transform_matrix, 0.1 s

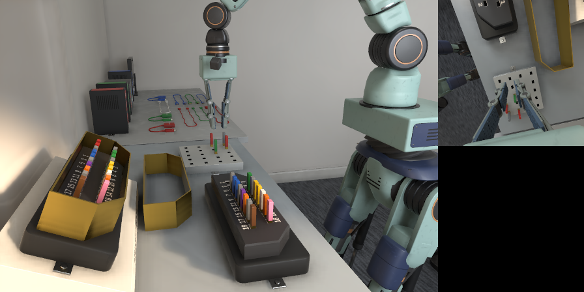R 476 -129 154, 0 1 -100, 100 -1 0, 20. Base. Camera 675 810 394, -20 -93 -31, -98 21 -1
matrix: 0.012 1.000 0.003 0.476 1.000 -0.012 0.008 -0.129 0.008 0.003 -1.000 0.154; gripper: 0.020
base: 0.000 0.000 0.000

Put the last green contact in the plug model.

matrix: 0.012 1.000 0.004 0.471 1.000 -0.012 0.003 -0.179 0.003 0.004 -1.000 0.146
